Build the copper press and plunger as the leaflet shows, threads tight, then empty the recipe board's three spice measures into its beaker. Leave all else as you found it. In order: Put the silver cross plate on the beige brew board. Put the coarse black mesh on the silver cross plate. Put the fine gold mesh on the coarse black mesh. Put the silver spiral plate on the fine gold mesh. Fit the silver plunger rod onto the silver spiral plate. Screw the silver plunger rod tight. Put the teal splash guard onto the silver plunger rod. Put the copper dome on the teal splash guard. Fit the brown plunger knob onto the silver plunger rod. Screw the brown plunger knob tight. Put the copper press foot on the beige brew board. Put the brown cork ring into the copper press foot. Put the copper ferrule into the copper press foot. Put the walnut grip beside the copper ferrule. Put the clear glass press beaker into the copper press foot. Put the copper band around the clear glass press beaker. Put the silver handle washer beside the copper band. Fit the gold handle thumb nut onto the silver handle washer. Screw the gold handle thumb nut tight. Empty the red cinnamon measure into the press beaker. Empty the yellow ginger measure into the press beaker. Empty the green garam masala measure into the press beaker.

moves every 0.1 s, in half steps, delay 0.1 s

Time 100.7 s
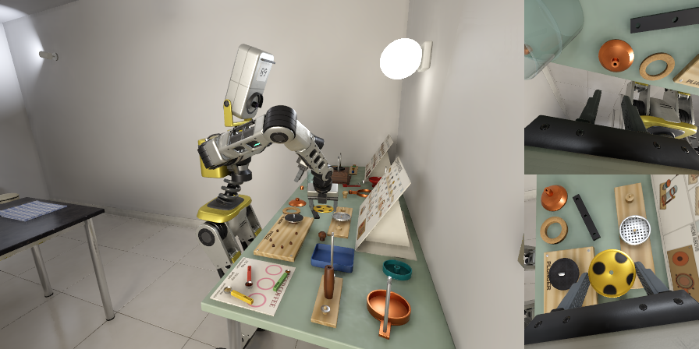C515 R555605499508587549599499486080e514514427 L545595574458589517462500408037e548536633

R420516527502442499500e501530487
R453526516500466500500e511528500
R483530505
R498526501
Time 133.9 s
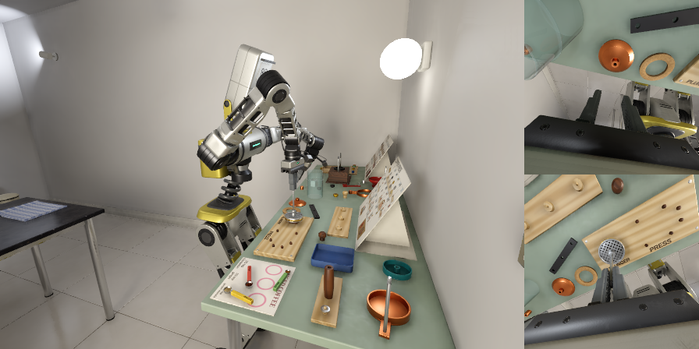C515 R532587511500600500423500436006e510485460 L545596574458589517462500408037e548536633

R500500500497618499500
R500500500497618499500
R502500499498592501500
R502500499500546500500
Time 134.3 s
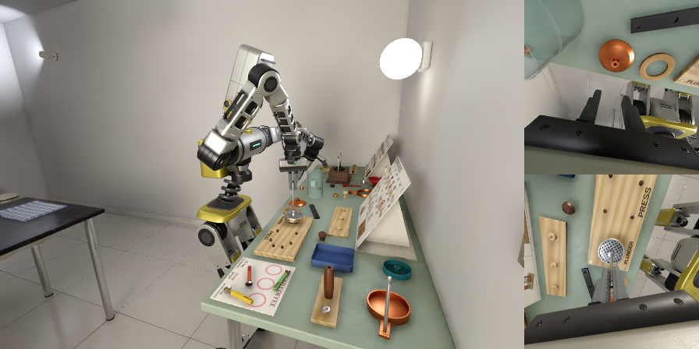C515 R532587511500600500401500511006e504479470 L545595574458589517462500408037e548536633

hold
hold
R500500500500500500514
hold
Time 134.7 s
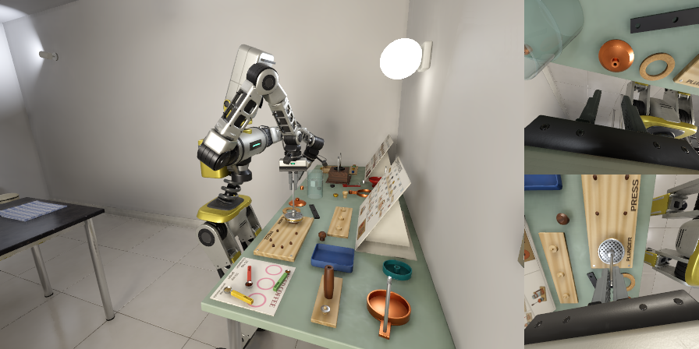C515 R532587511500600500401500517014e504479471 L545595574458589517462500408037e548536633

hold
hold
R500500500500492500500
R500500500500452500500
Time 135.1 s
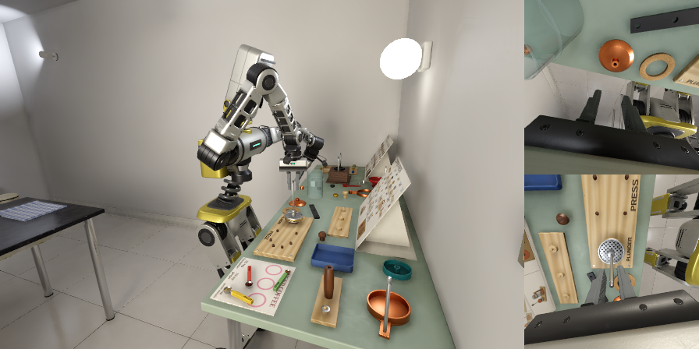C515 R532587511500600500401500515020e504479471 L545595574458589517462500408037e548536633

R500500500500408500500
R499500498500388500500
R499500498500384500500
R498500501500384500500
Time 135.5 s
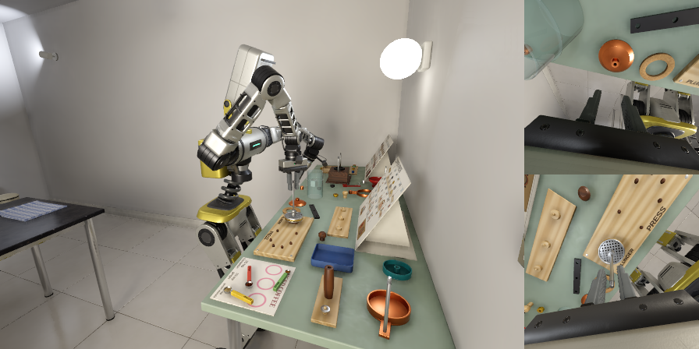C515 R532587511500600500418500443020e509484462 L545595574458589517462500408037e548536633

R500500500500384500500
R500500500500386500500
R500500500500386500500
R500500500500384500500
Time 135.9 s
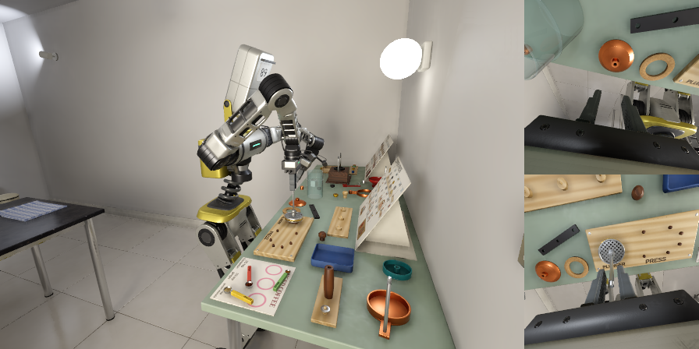C515 R532587511500600500488500401020e515492453 L545595574458589517462500408037e548536633

R500500500500384500500
R500500500502384499500
R500502500500384500500
R499502498500384500500e512530482
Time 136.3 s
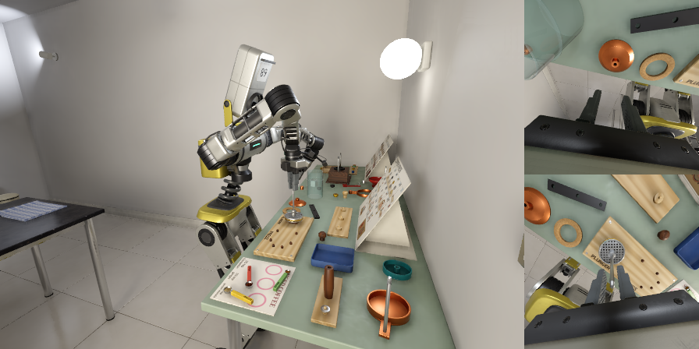C515 R532587510500600500568500427020e519500447 L545595574458589517462500408037e548536633

R500500500500384500500
R500500500500384500500
R502500499500386500500
R502500499500386500500e508526488
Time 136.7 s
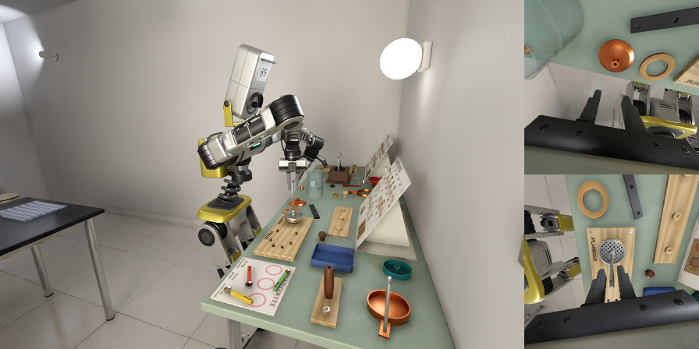C515 R532587510500600500600500503020e521507444 L545595574458589517462500408037e548536633

R500500500500384500500
R500500500500384500500
R500500500500384500500
R501500502500384500500e505520496
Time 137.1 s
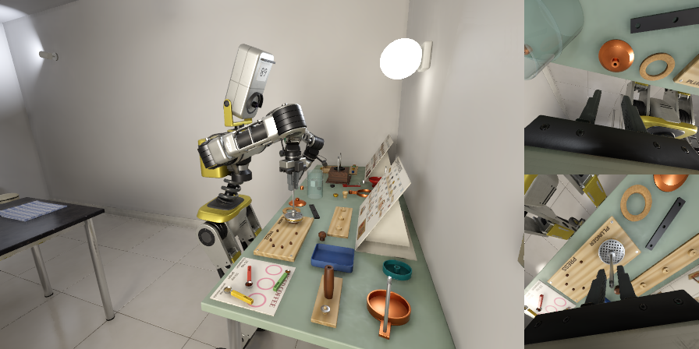C515 R532587510500600500563500577020e522513441 L545595574458589517462500408037e548536633

R501500502498384501500
R500500500498384501500
R500500500500384500500
R500500500500384500500e505518496
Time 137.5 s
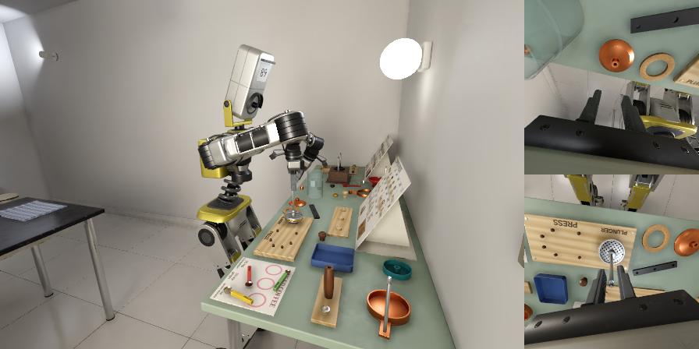C515 R533587511500600500483500599020e524518440 L545595574458589517462500408037e548536633

R498502501500392500500
R501500502500430500500
R500500500500474500480
hold
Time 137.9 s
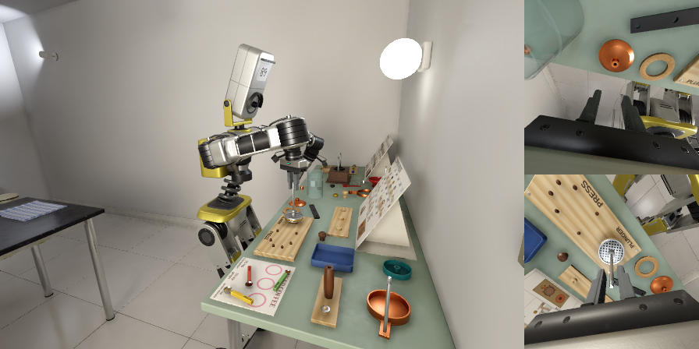C515 R533587511500600500436500577006e524520440 L545595574458589517462500408037e548536633

hold
hold
R500502500500508500500
R500502500500548500500
R500502500500592500500e497480508
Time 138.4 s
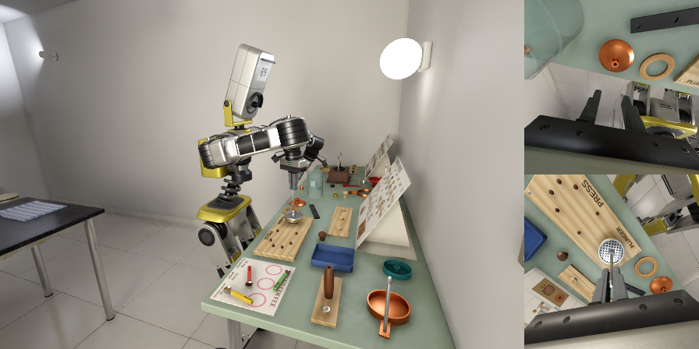C515 R532587511500600500441500581006e524519440 L545595574458589517462500408037e548536633

R500502500500614500500
R499502498500620500500
R499502498500620500500
R500502500500618500500e494476507
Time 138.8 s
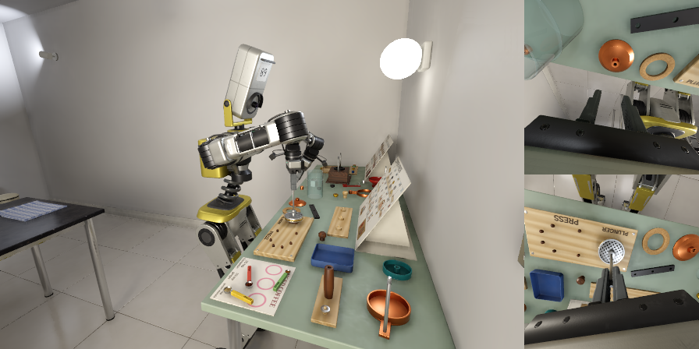C515 R533587510500600500520500598006e523515441 L545595574458589517462500408037e548536633

R500502500500618500500
R500502500500618500500
R500502500502618499500e492472507
R500502500502620499500
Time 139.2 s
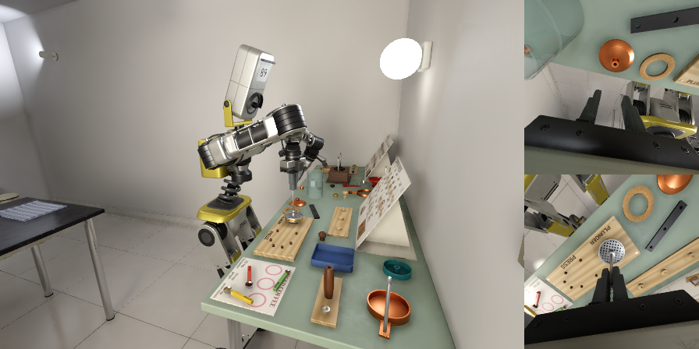C515 R532587510500600500588500548006e522509443 L545595574458589517462500408037e548536633

R498502501500620500500
R500502500500618500500
R500502500500618500500e488466518
R500502500500618500500
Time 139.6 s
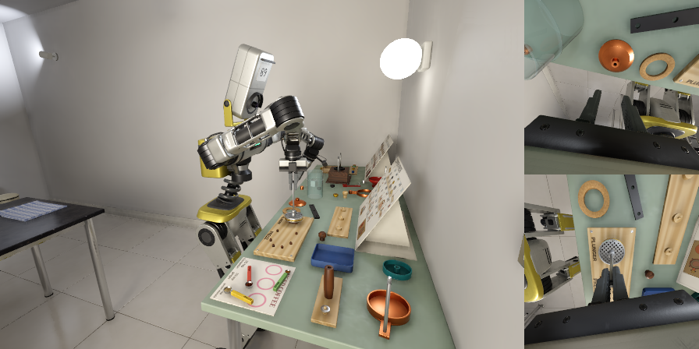C515 R532587510500600500593500463006e519503445 L545595574458589517462500408037e548536633

R498502501499618498500
R498502501500618500500
R500502500500618500500
R501502502498618501500e485460532
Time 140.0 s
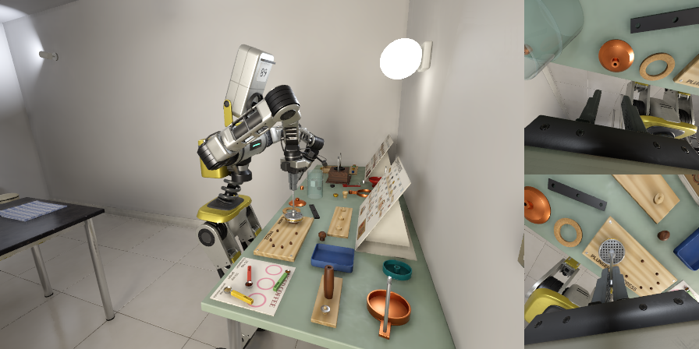C515 R532587510500600500532500405006e517496449 L545595574458589517462500408037e548536633

R501502502498620501500
R500502500500620500500
R500502500500618500500
R500502500500618500500
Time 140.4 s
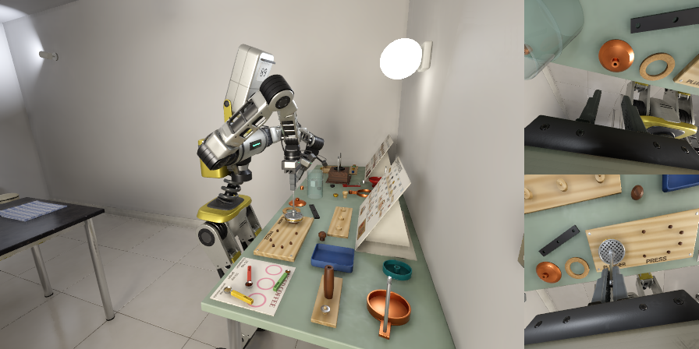C515 R532587511500600500447500415006e512488457 L545595574458589517462500408037e548536633

R500502500500618500500
R500502500500618500500
R500502500498618501500
R502502499498610501500
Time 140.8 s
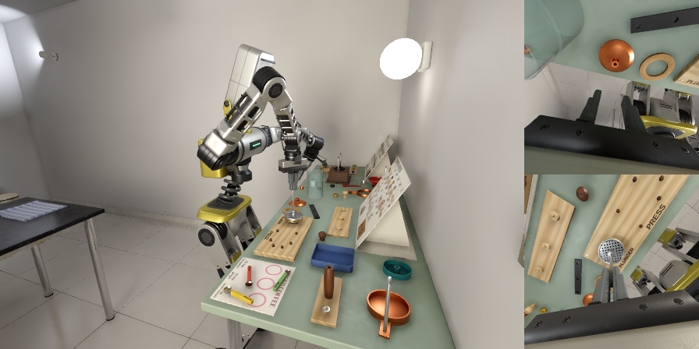C515 R532587511500600500400500497006e507481466 L545595574458589517462500408037e548536633

R502502499498570501500
hold
hold
R499500498499500498500
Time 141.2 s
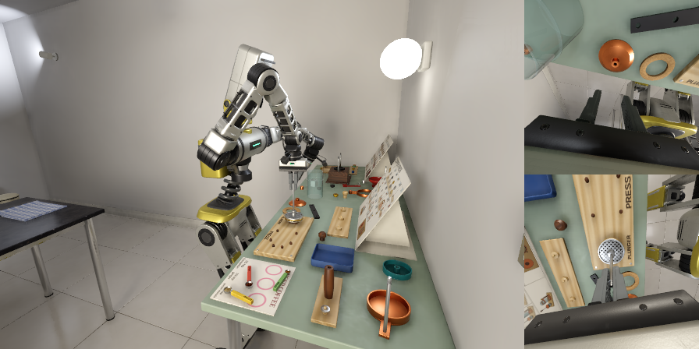C515 R533587511500600500404500528006e505479470 L545595574458589517462500408037e548536633

hold
hold
R500500500498498501514
hold
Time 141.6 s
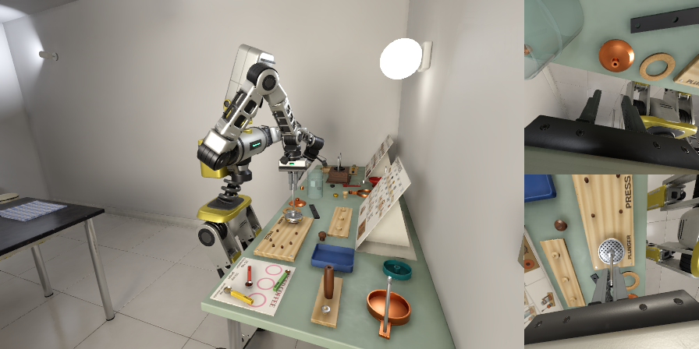C515 R532587511500600500404500528006e505479470 L545595574458589517462500408037e548536633

hold
hold
R500500500500492500500
R500500500500452500500
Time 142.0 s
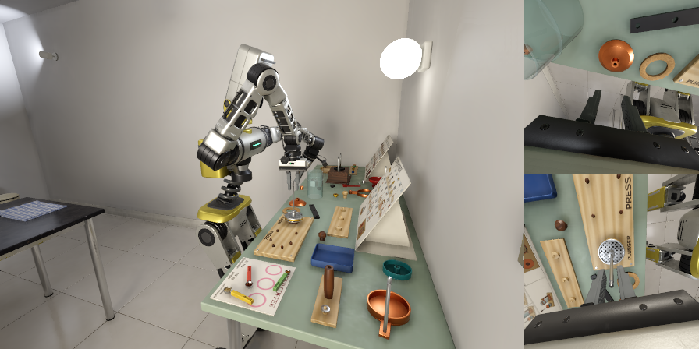C515 R532587511500600500404500527020e505479470 L545595574458589517462500408037e548536633

R500502500500408500500
R500502500500386500500
R500500500500382500500
R500500500500380500500
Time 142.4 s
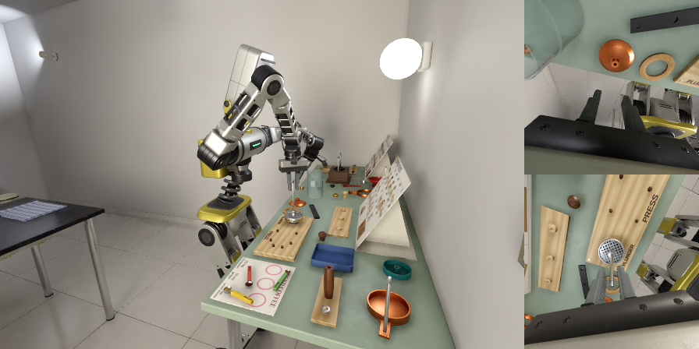C515 R532587511500600500412500452020e510484461 L545595574458589517462500408037e548536633

R500500500500380500500
R500500500500382500500
R500500500500382500500
R499500498500382500500
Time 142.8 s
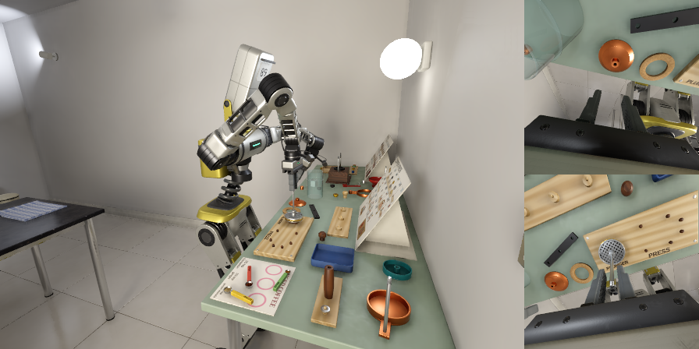C515 R532587511500600500482500402020e515493453 L545595574458589517462500408037e548536633

R499500498500382500500
R500500500500382500500e515532477
R500500500500382500500
R500500500500382500500
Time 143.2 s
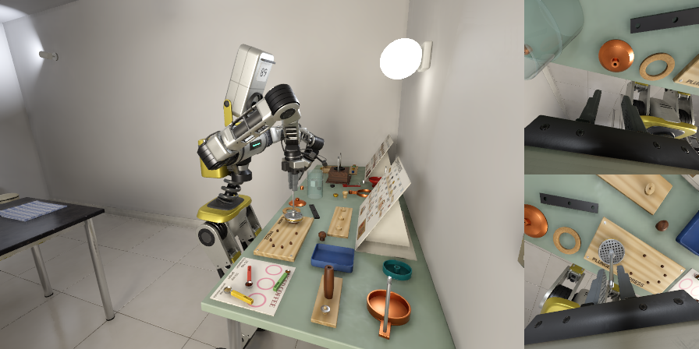C515 R532587510500600500555500416020e519500447 L545595574458589517462500408037e548536633

R500502500500382500500
R500500500500380500500e510528487
R500500500500380500500
R501500502500382500500
